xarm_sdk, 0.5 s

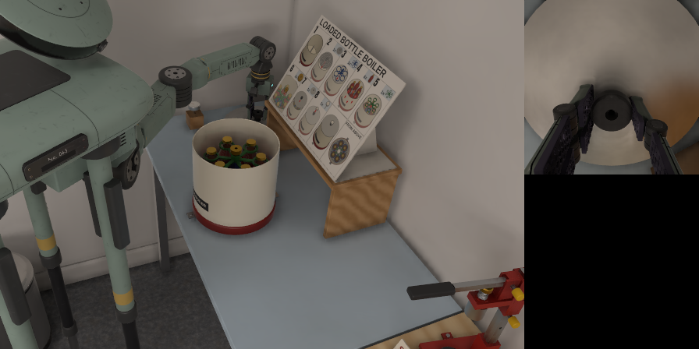R 929 78 794, 0 0 -100, 35 -94 0, 37. Base. Camera -390 -830 1810, 65 43 -63, 59 -81 6
arm.set_servo_cartesian([928.8, 78.2, 794.4, 180.0, -0.3, 20.3])
arm.set_gripper_position(264)
base.move(0.0, 0.0, 0.0)

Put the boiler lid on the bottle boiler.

arm.set_servo_cartesian([910.3, 89.5, 844.4, 180.1, -0.2, 21.7])
arm.set_gripper_position(222)
base.move(-0.1, -0.1, 0.0)
